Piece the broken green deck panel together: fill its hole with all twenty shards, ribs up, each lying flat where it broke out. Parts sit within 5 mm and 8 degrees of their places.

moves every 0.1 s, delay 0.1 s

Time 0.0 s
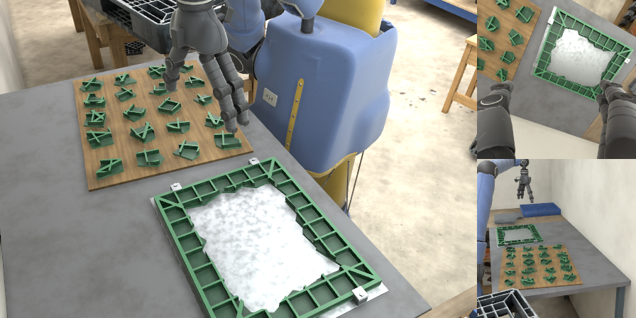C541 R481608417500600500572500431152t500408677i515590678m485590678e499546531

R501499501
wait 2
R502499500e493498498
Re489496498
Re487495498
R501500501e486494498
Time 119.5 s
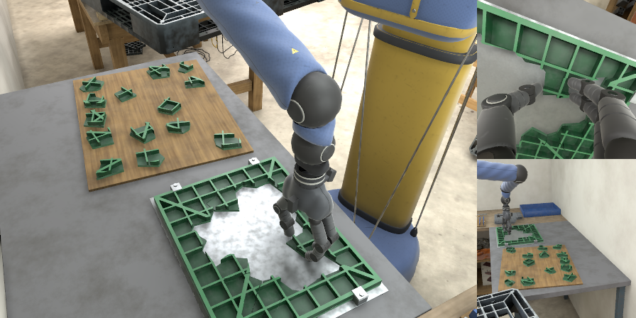C541 R533683394502600499565498424049t500462677i515531678m485537679e474556476

Rt500498500i500507500m500502499
Ri500505500
hold
R501498500
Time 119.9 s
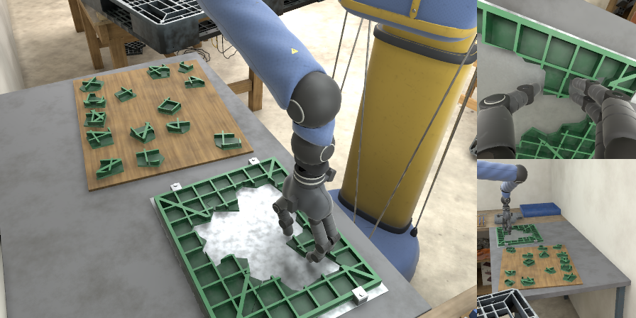C541 R532683394502600499565498424058t500459677i515539678m485540678e474556476

R501497501
R501496501
R501493500
R502490500
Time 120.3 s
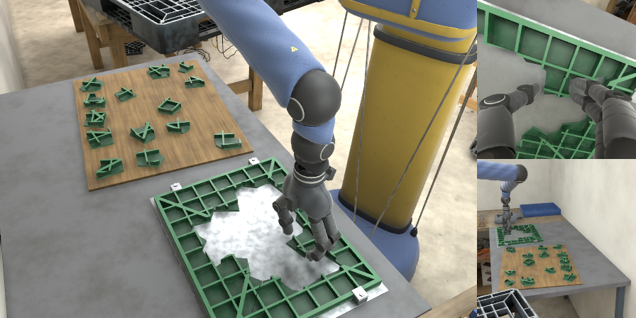C541 R532682395502600499565498424058t500459677i515540678m485540678e473556477

R502487500e500491498
R501488500
R502489500
R502492501
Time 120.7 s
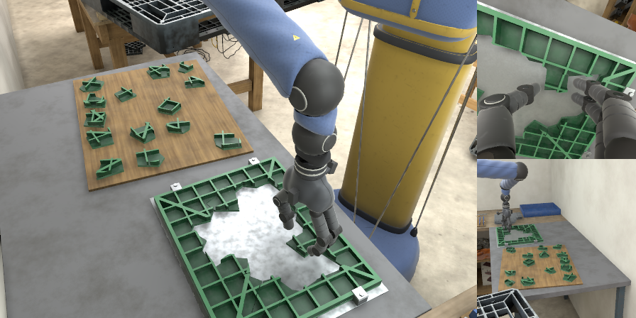C541 R532678395502600499565498424058t500459677i515540678m485540678e473552477

R501495500
R501497500
hold
hold
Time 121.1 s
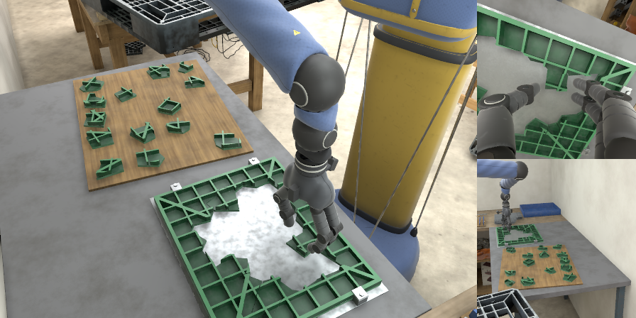C541 R532676395502600499565498424058t500459677i515540678m485540678e472551477

hold
R499493501500498501500t500496500i500503500m500503500
R495486503500496501500
R487484508500493500500i500503500
R478487513500489500500
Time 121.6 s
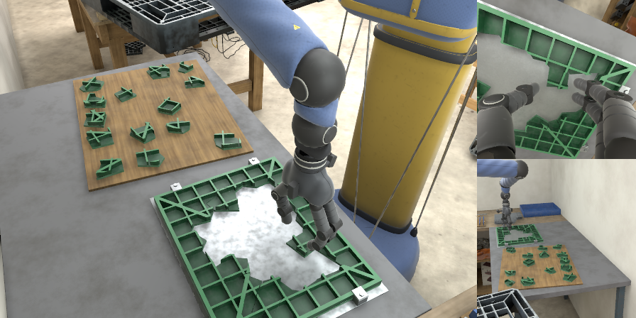C541 R531673395501600499568498426062t500457677i515541678m485542678e471548477

R466490517500485500500
R460494521500482500500e478485525
R457498523500478500500e478483527
R456498522500475501500
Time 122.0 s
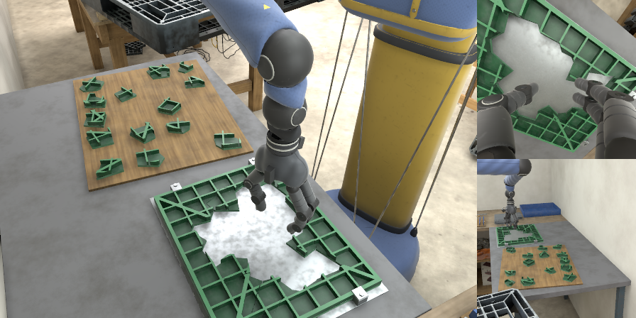C541 R517669403502600499582498443065t500456677i515543678m485543678e462542487

R456499523501473501500
R456498523501472500500
R454498523500471500500
R455499524500470501500e485484526
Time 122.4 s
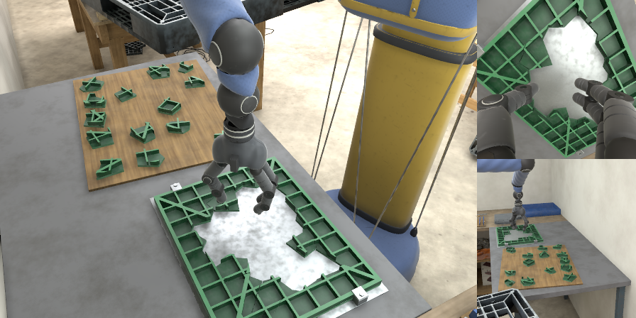C541 R497669413502600500598498481065t500456677i515543678m485543678e453535500

R456499523500469501500e487482524
R455498523500467501500e489484523
R455498523500467501500e489486524
R455499524500467501500e490488523
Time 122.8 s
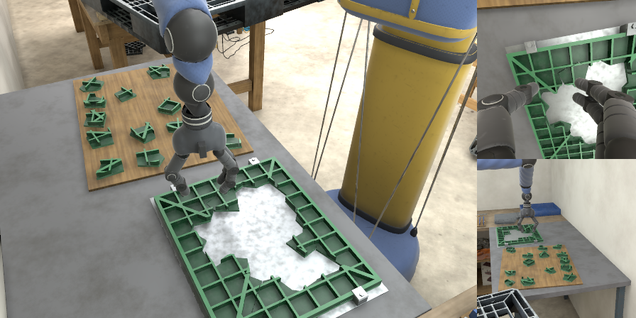C541 R476669424502600501596498529065t500456677i515543678m485543678e447527512

R456499524500468501500e492486521
R456498523500469501500e490496526
R456498523500470501500e489505528
R455498524500470500500e489507530
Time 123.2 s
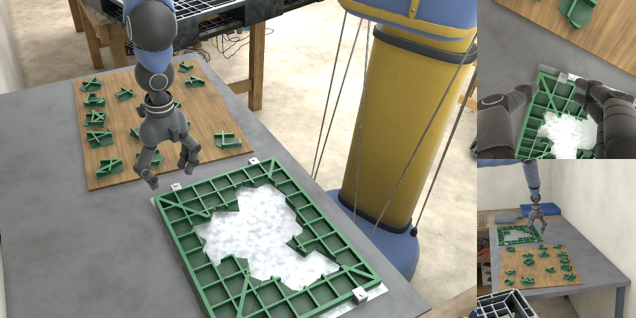C541 R455669434501600501570499571065t500456677i515543678m485543678e443522523

R456499523500472500500e491508526
R456499523500474501500e493504523
R457498521499476501500e493509524
R460499521500478501500e494510521
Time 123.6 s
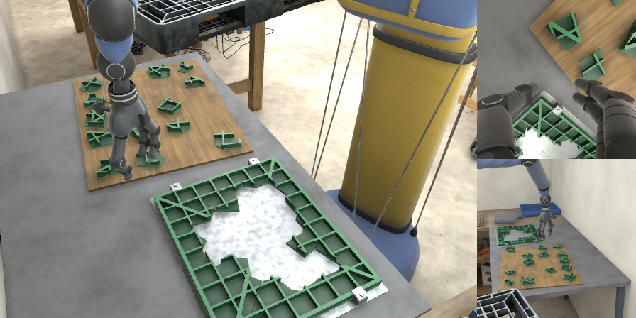C541 R435669445501600501533499594065t500456677i515543678m485543678e438523536

R464499520500482501500e496503515
R469500516500486501500e497506512
R474502513500490501500e497515511
R481505511500493500500
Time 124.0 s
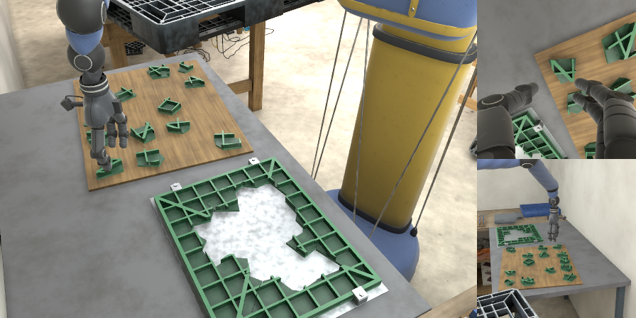C541 R418669453500600500506500600065t500456677i515543678m485543678e436525545

R488506506500495501500
R495508504500497501500
R500505501
R501503500
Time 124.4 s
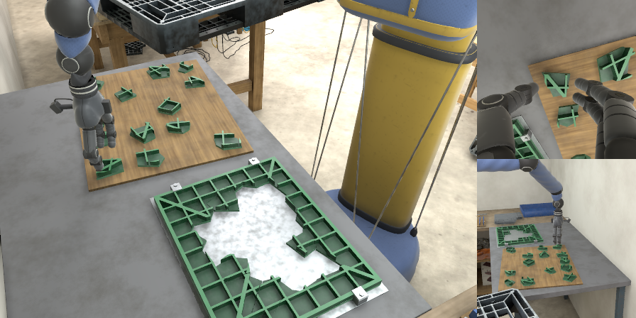C541 R411673457500600500497500600065t500456677i515543678m485543678e436529547

R502502500
hold
hold
hold
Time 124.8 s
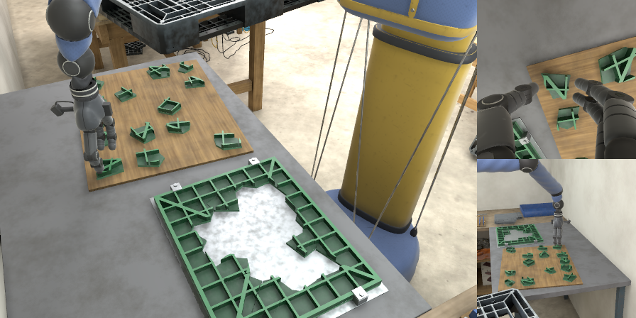C541 R411675457500600500497500600065t500456677i515543678m485543678e436530547

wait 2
R501503500500499500500
R500507500501499500500
R500509500
R501510500
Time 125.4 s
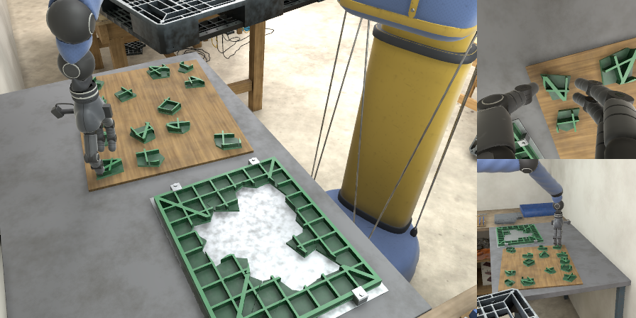C541 R411677457500600501496499600065t500456677i515543678m485543678e436531545

R502509501
R502505501
R501503500
R501501500
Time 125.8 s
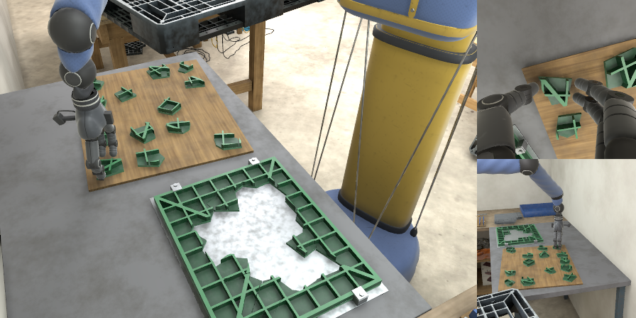C541 R411681457500600501496499600065t500456677i515543678m485543678e436534544

hold
R502499500
hold
hold
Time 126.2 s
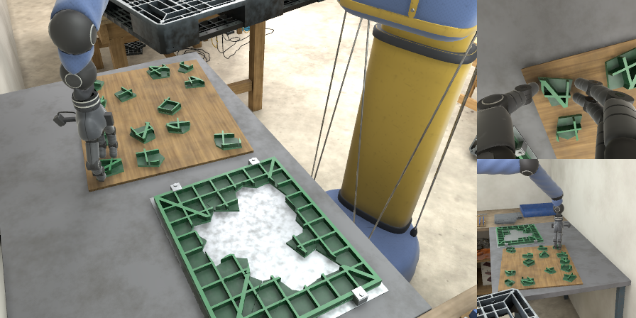C541 R411682457500600501496499600065t500456677i515543678m485543678e436535544

hold
Rt500505500i500495500m500495500
hold
Rt500505500
Rt500505500i500495500m500495500
Rt500505500i500495500
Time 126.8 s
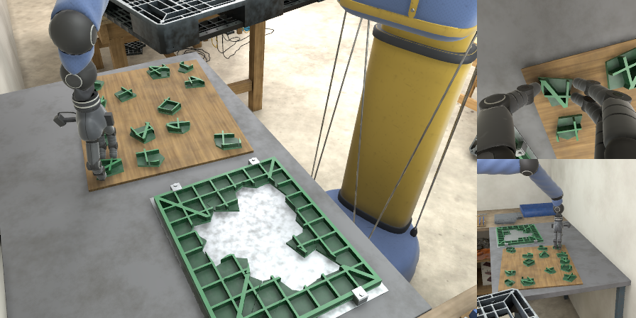C541 R411682457500600501496499600056t500460677i515539678m485539678e436535544

Rt500500499i500495500m500501500
Rt500499500i500495500m500501500
Ri500495500
Ri500495500
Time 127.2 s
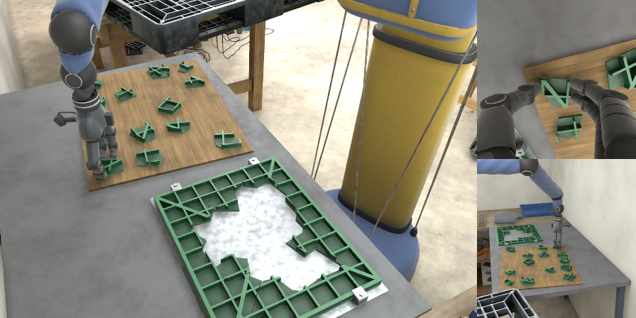C541 R411682457500600501496499600053t500461676i515534678m485539678e436535544

Rt500502500i500499500m500499500
Rt500507498i500498499m500496499
Rt500511498i500495499m500493499
R501497500i500493498m500493499
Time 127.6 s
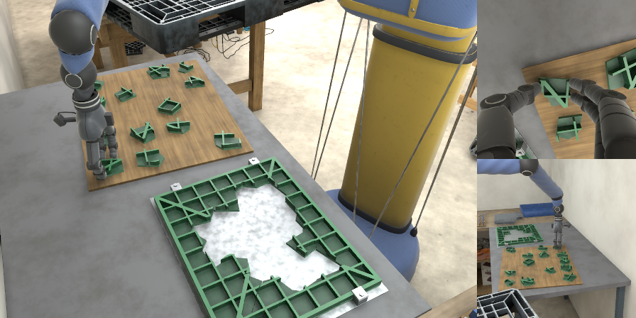C541 R411682457500600501496499600051t500461676i515532678m485538678e436535544

R501495500t500510498i500491498m500492499
R502493500m500491499
R502490500
R501487501
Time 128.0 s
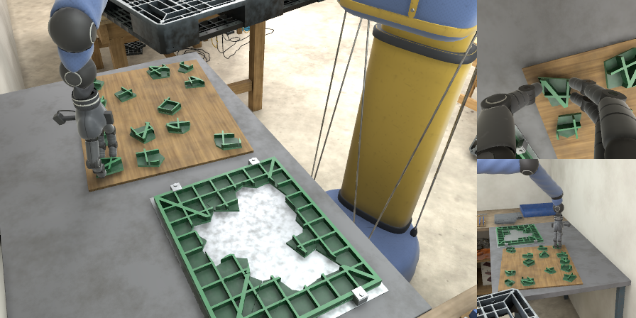C541 R411680457500600501496499600049t500463676i515532678m485537678e436534544

R501485500
R501486500
R502487501
R502491501
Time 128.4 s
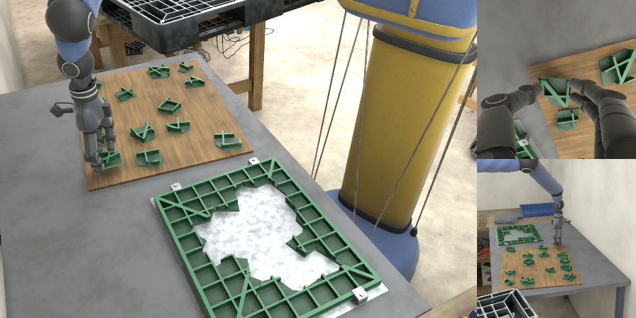C541 R411675457500600501496499600049t500463676i515532678m485537678e436531546

R501495500
hold
hold
hold
R505492498500499500500
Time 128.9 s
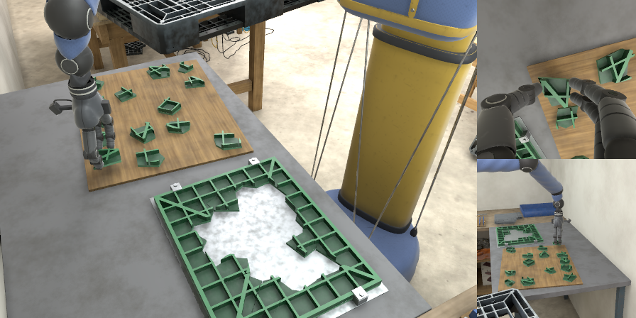C541 R411673457500600501496499600049t500463676i515532678m485537678e436530546

R510487495500497500500
R520487490500495501500
R529491485500492500500e503493486
R537494480500489500500
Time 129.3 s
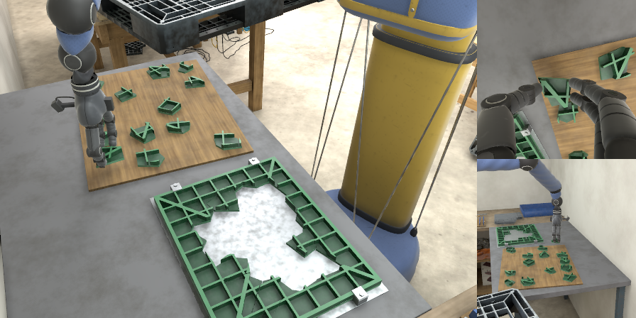C541 R415670455500600501492499600049t500463676i515532678m485537678e436527546

R543496476500487500500
R547497474501485500500
R547498474501483500500
R548498473500481499500
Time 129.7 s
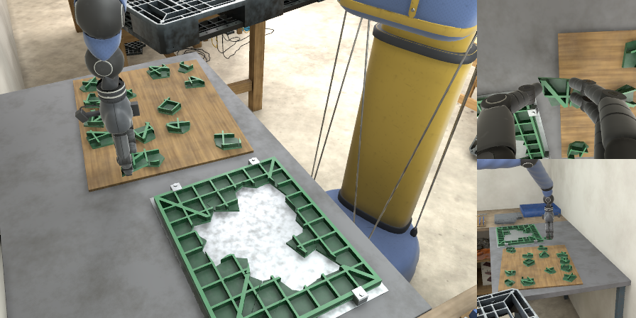C541 R433668445499600501472499596049t500463676i515532678m485537678e438525536

R548498474500480499500
R547498475500479500500e512497467
R548499475500478500500e514496465
R547499474500478499500e516497464
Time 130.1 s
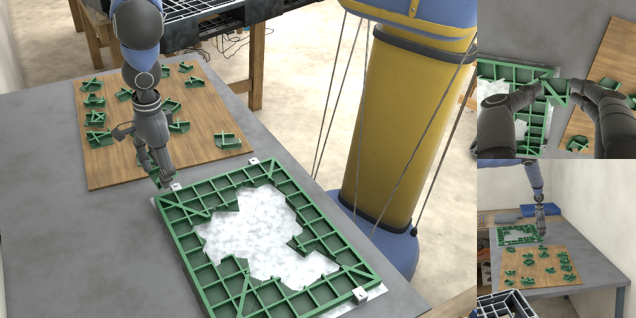C541 R454668433499600501444499583049t500463676i515532678m485537678e443523522

R547499474500478499500
R547498474500477500500
R547498474500477500500
R548498474500477500500
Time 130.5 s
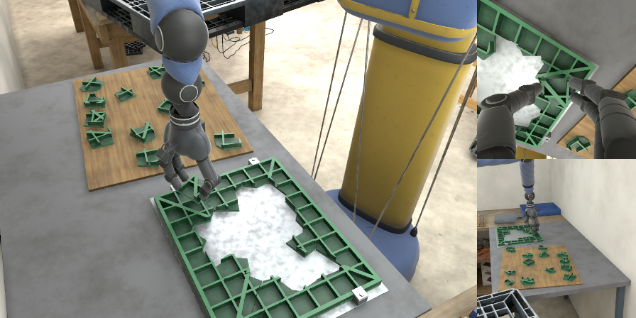C541 R474668420499600501419499558049t500463676i515532678m485537678e451521506

R548498474500477500500
R548499474500477500500
R548499474500477500500e529497462
R546498475500479500500
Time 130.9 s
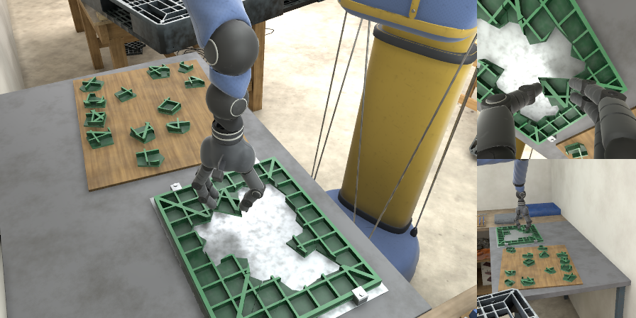C541 R495668408499600501403498525049t500463676i515532678m485537678e462519489

R546498474499479500500
R547499474499480500500
R548499474500481500500
R546499475500483500500
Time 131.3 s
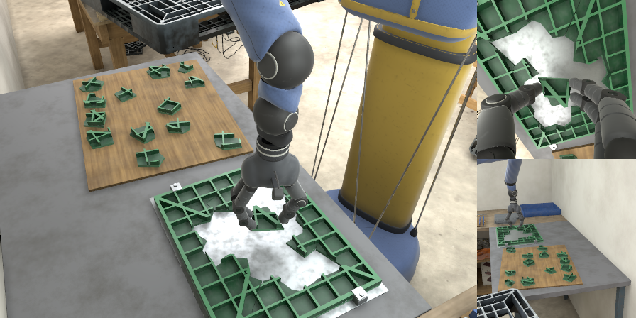C541 R515668397498600501400498493049t500463676i515532678m485537678e475518473

R543499477500485500500
R540501479500488500500
R534504482500490500500
R527508486499492500500
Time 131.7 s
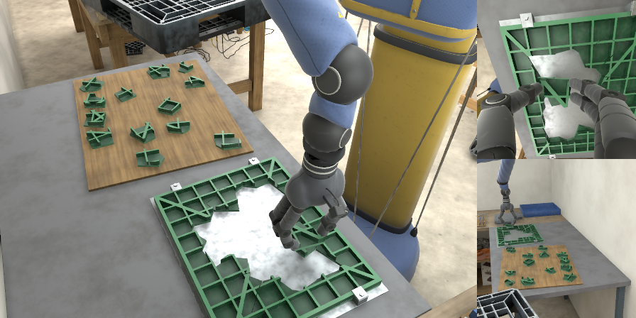C541 R534669386498600501405498470049t500463676i515532678m485537678e490518460

R520510489499495500500
R512512494500497500500
R505511498500498500500
R502508500
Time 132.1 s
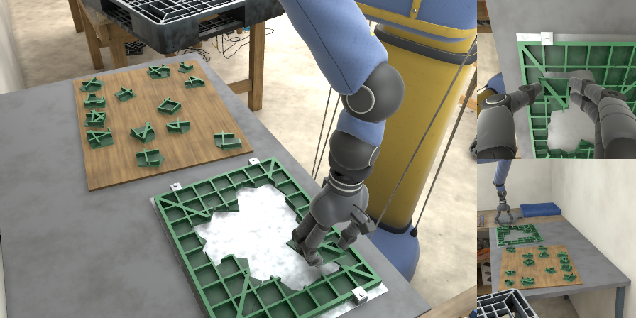C541 R543674381498600501408498461049t500463676i515532678m485537678e499522454

R501504500
hold
R501500501
hold
